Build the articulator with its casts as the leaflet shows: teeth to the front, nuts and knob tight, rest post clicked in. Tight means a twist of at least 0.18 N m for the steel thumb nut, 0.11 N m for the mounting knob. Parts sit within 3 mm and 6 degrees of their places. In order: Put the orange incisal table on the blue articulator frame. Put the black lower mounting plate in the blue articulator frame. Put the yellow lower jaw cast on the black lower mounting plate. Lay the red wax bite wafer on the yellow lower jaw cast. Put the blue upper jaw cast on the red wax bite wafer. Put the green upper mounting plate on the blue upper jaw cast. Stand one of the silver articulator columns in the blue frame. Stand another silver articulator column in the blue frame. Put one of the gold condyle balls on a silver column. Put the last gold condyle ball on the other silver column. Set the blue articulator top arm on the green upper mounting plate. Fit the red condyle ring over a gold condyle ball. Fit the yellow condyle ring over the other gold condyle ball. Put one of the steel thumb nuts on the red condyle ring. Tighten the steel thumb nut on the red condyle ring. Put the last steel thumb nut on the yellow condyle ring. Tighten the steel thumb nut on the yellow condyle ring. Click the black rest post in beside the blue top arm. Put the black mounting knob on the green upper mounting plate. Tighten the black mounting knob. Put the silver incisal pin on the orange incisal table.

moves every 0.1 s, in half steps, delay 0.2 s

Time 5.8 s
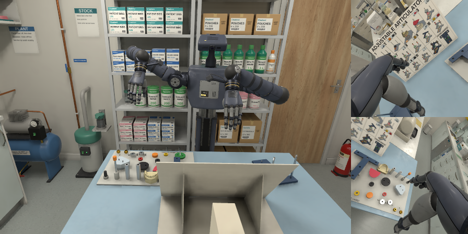C522 R452575505500600500485500401096t515488623i521606624m504606625r487607622l472604602e427528605 L553587460500600500515500599096t515512623i521394624m504394625r487393622l472396602e628570506

hold
R500496500 L500496500
R500488500e500488500 L500488500e500488500
R500476500e500476500 L500476500e500476500
R501466502e500464500 L501464502e500464500
R501456502e500458500 L501456502e500458500
R501446502e502454499 L500446500e497452499
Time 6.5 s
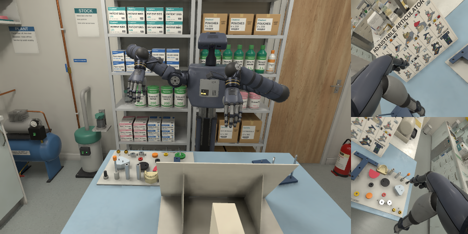C522 R452572505500600500485500401096t515488623i521606624m504606625r487607622l472604602e427525605 L553584459500600500515500599096t515512623i521394624m504394625r487393622l472396602e628567506

R500448500e502454499 L500448500e497452499
R500452500e502454499 L500452500e500454500
R500456500e500456500 L500456500e500456500
R500456500e500456500 L500458500e500456500
R500456500e500456500 L500458500e500456500
